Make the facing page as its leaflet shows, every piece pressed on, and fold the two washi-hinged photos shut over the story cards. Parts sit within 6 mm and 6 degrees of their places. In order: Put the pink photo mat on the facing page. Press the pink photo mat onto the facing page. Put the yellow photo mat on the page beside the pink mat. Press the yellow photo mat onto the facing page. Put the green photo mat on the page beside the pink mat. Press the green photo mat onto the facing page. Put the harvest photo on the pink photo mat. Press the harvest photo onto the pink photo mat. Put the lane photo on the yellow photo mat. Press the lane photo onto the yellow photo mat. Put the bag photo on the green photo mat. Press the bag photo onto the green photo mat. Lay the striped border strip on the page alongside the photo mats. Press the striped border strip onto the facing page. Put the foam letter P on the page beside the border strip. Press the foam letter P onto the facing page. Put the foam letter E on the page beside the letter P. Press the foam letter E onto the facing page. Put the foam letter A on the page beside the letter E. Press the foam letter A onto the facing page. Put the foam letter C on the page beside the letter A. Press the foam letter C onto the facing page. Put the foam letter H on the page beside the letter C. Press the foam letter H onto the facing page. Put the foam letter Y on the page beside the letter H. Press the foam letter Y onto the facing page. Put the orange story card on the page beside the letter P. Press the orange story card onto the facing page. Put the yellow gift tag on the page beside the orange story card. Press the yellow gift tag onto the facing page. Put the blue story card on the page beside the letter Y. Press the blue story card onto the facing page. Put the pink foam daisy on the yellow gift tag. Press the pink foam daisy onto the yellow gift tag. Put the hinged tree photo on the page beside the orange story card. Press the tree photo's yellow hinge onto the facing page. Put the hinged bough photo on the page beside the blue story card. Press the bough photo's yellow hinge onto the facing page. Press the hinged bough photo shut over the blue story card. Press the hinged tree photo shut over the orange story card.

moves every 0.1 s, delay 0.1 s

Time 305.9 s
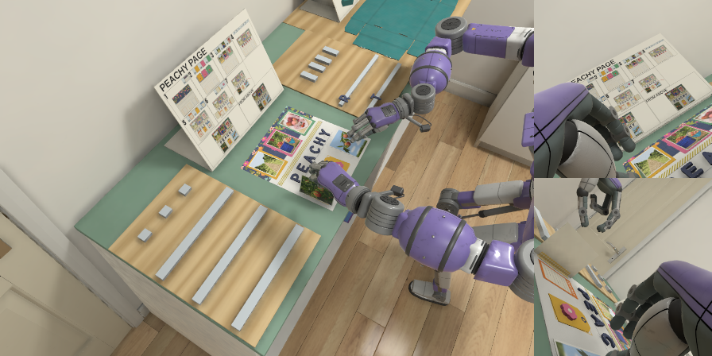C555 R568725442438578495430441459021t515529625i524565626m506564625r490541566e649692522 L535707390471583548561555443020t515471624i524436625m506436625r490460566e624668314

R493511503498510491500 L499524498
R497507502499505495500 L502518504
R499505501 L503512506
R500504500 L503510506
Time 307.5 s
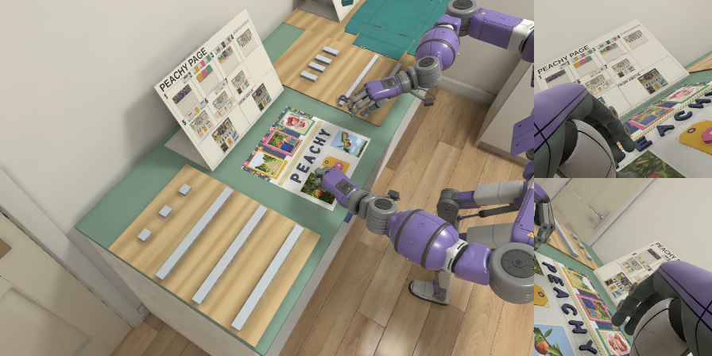C555 R571713462448585501418450472030t515525624i524570626m506569625r490541566e656680533 L542729403470583548560555442020t515471624i524436625m506436625r490460566e621679318

R507491520e518491512 L499507500
R502497508e508495506
L500497500
L500488500t499504501
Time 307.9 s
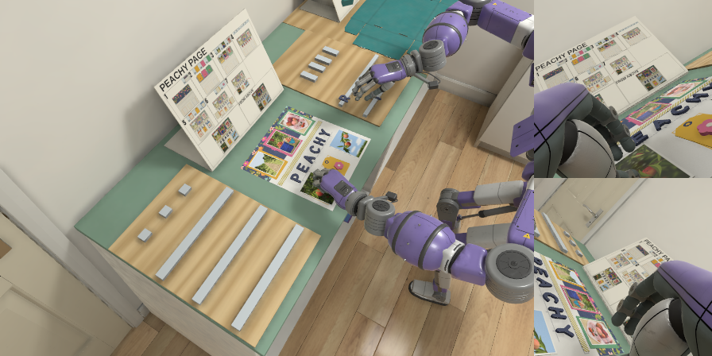C555 R575709471448585500418450471030t515525624i524570626m506569625r490541566e664675539 L542731404470583548560555442017t516468624i524436625m506436625r490460566e620681318

R500501500 L500487500
L500492500t500501500
hold
Lt500499500
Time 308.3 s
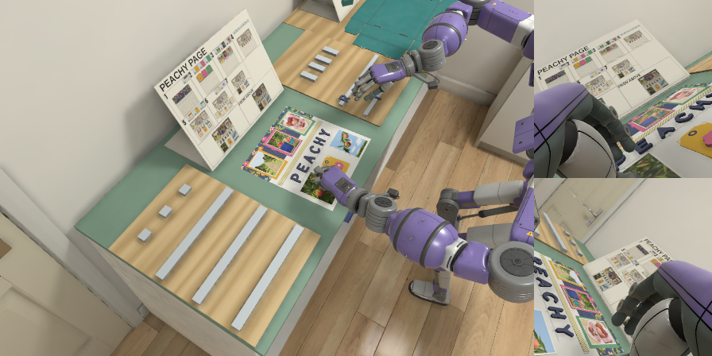C555 R574709471448585501418450472030t515525624i524570626m506569625r490541566e664675539 L542727404470583548560555442021t515471624i524436625m506436625r490460566e620678318

Lt500501500i500498500m500498500
L497493497t500505500i500495500m500495500
L493484492
L486478484t500503500
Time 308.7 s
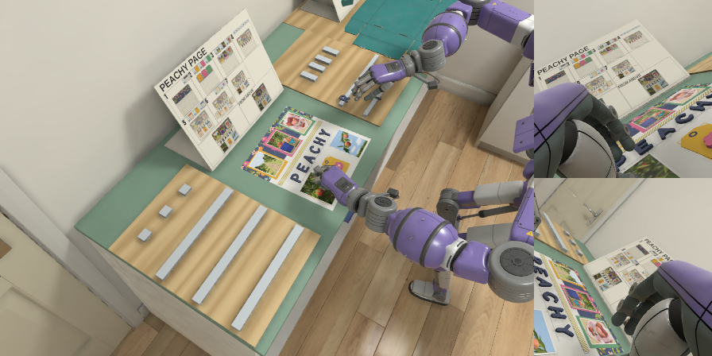C555 R574709471448585501418450472030t515525624i524570626m506569625r490541566e664675539 L541726404471583548560555442024t515473624i524433625m506434625r490460566e620677318

L479477477
R500500500 L474477472
L472479469
L476484473
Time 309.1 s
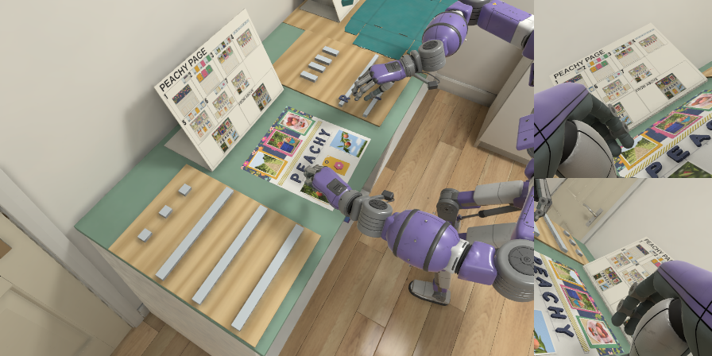C555 R574709471448585501418450472030t515525624i524570626m506569625r490541566e664675539 L533717394470583548560555441030t515476624i524431625m506431625r490460566e620674317

L479488477
L487493486
hold
hold
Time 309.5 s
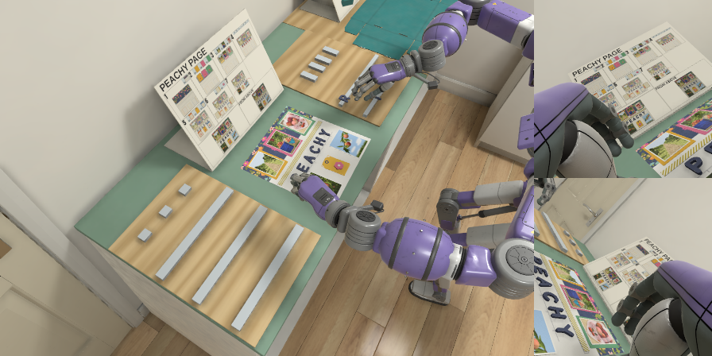C555 R574709471448585501418450472030t515525624i524570626m506569625r490541566e664675539 L525712385471583548560555441030t515476624i524431625m506431625r490460566e619675318

hold
L500500500
hold
hold
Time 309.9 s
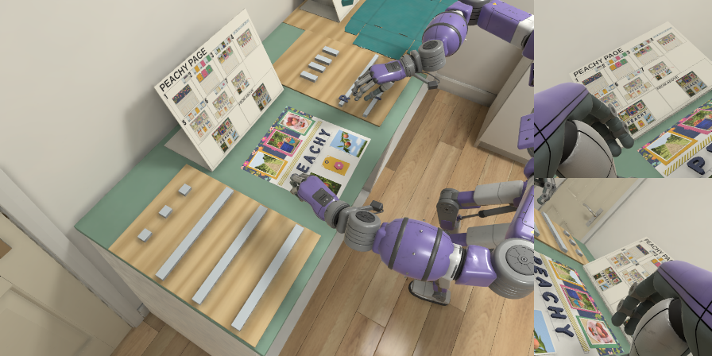C555 R574709471448585501418450472030t515525624i524570626m506569625r490541566e664675539 L524711385471583548560555442030t515476624i524431625m506431625r490460566e619675318

hold
hold
hold
hold
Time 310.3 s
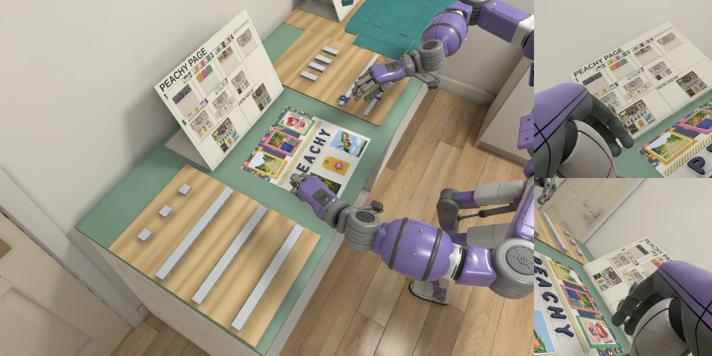C555 R574709471448585501418450472030t515525624i524570626m506569625r490541566e664675539 L524711385471583548560555442030t515476624i524431625m506431625r490460566e619675318

hold
hold
hold
hold
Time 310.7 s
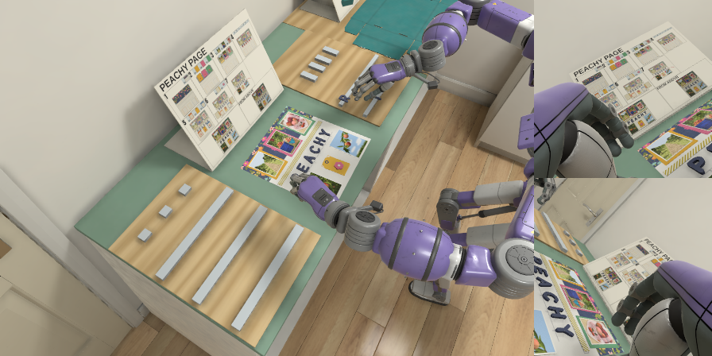C555 R574709471448585501418450472030t515525624i524570626m506569625r490541566e664675539 L524711385471583548560555442030t515476624i524431625m506431625r490460566e619675318

done
